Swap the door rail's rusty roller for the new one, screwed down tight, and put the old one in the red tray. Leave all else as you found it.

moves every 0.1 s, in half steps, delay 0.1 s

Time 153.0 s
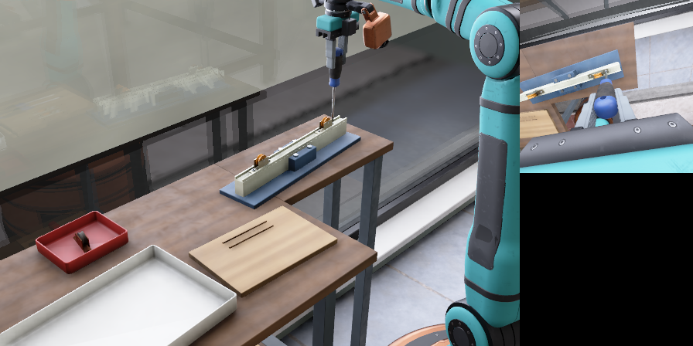C530 R544651640500600500560500580031

R502496503500362500500
R502496503500358500500
R500496504500356500500
R499498503500356500500
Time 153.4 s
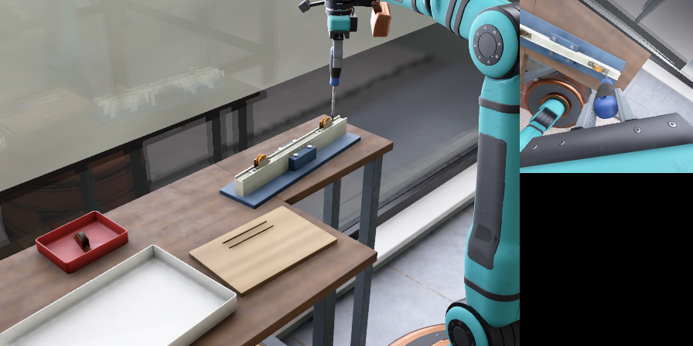C530 R545651641501600499484501599031

R497498502501356502500
R497498502501358502500
R496496500501358502500
R496496500501356502500
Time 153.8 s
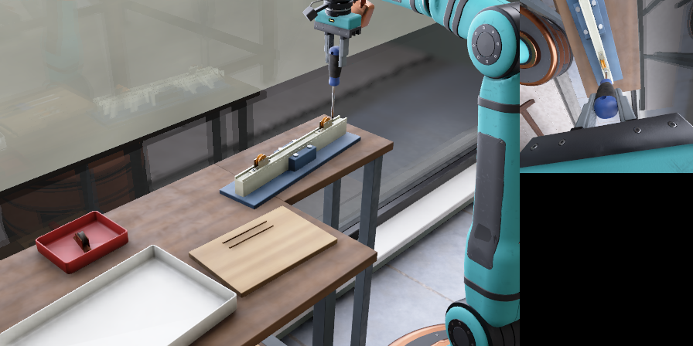C530 R544651641500600500422501563031

R494496499500356500500
R494496499500356500500
R496498498500356500500
R495498496501356502500
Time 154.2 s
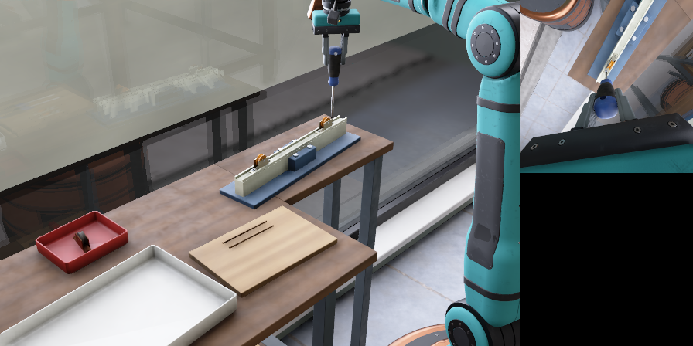C530 R543651641501600500403501475031

R497498495501356502500
R496496493500358500500
R499496494500358500500
R499496494500358500500
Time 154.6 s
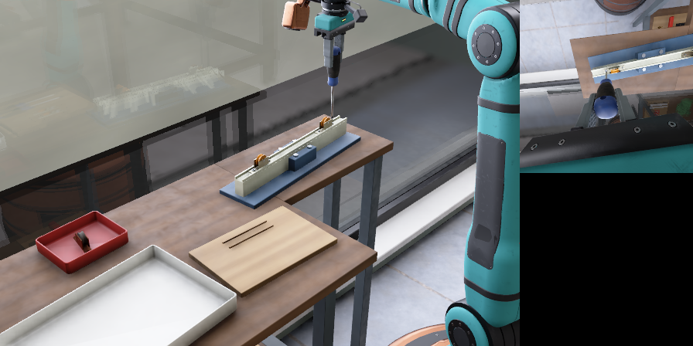C530 R542651641500600501453501412031

R500498493498356501500
R500498493499356498500
R502498492499356498500
R502498492499362498500
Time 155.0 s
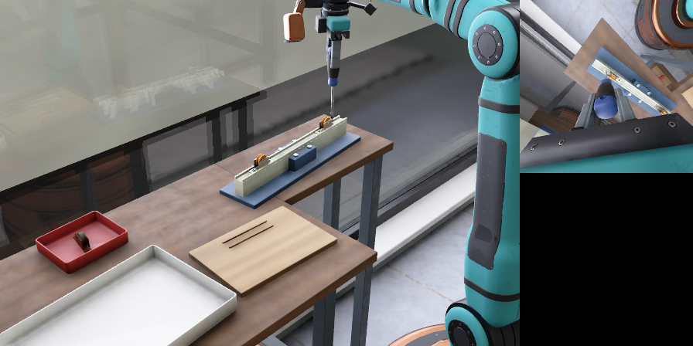C530 R542651640500600501524501403031

R503504493500398500500
R502512496500442500500
R501512497
hold
